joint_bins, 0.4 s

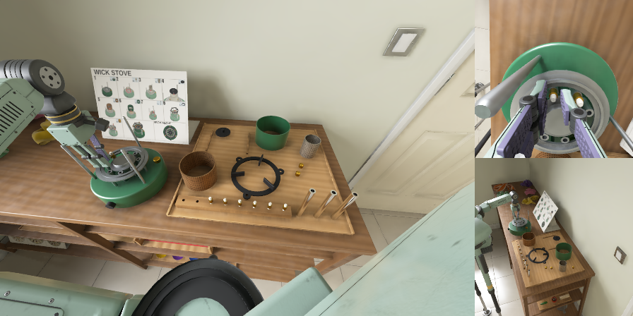R joints -63 106 80 86 75 101 88, 746 169 127, 0 0 -100, 91 -41 0, 18. Torso joints 606. Base. Head -28 46. Camera 227 -38 507, 61 -33 -72, -47 -88 0

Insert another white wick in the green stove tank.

131 140 116 139 113 136 110 38 128 128 128 128 128 128
